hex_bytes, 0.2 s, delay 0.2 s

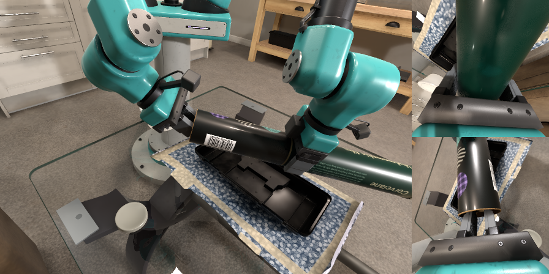R -13 265 360, 71 70 7, -16 25 -95, 17. L 215 308 333, -15 97 16, -14 14 -98, 72. Camera 502, 4 63 77, 100 -7 0

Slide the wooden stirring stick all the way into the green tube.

800800800800800800A93800800800800800800554
